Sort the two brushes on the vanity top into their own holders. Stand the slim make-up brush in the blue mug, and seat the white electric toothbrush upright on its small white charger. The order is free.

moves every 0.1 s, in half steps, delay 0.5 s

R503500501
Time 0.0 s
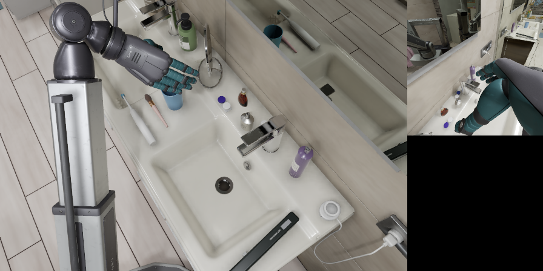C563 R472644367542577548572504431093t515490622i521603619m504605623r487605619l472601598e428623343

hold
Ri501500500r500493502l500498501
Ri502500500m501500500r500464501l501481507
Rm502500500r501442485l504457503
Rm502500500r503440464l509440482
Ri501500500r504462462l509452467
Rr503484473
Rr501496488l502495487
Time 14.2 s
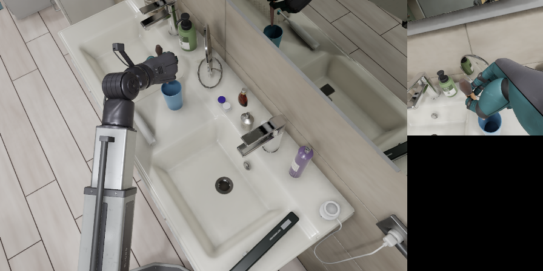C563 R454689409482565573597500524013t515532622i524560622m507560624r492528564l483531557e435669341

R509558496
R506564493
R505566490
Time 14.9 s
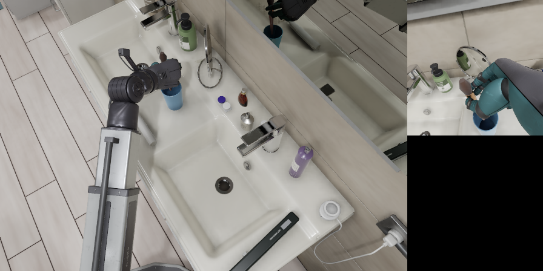C563 R456698409482569570597501524013t515532622i524560622m507560624r492528564l483531557e436675342

R503516497t500508498i499497500m499495498
R502510499t500503499i500499500m500498499r500500499
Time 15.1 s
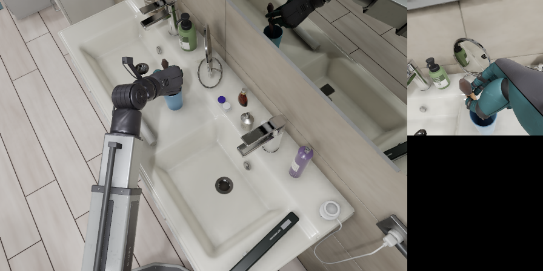C563 R457705408482569570597501524013t515532622i524560622m507560624r492528564l483531557e436681341

Rt500499500i500501500m500501500r500500501
Rr499500500
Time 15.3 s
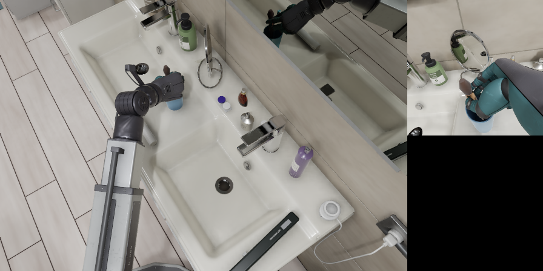C563 R457710407482569570597501524013t515532622i524560622m507560624r492528564l483531557e436686339

Rt500499500i500501500m500501500r500500499
Ri500501500m500501500r500500499
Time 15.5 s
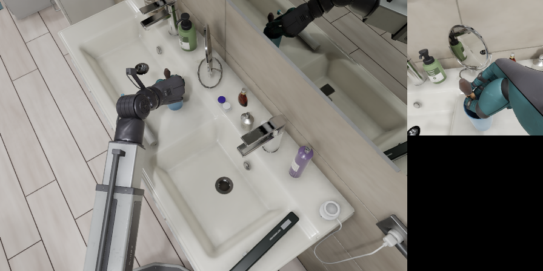C563 R457713406482569570597501524013t515532622i524560622m507560624r492528564l483531557e436688339

Rt500497500i500503500m500503500
Rt500494499i500507500m500508499r500500503l500499504
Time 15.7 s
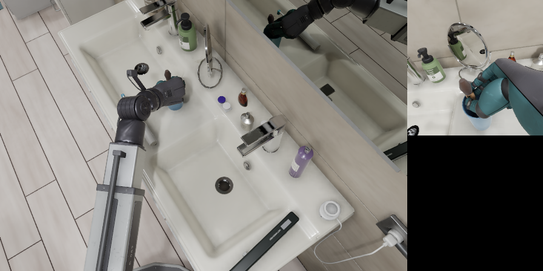C563 R457714406482569570597501524014t515532622i523560622m506560624r492528564l483531557e436689338

Rt500496499r499501506l500500504
Rt500499500l500500509
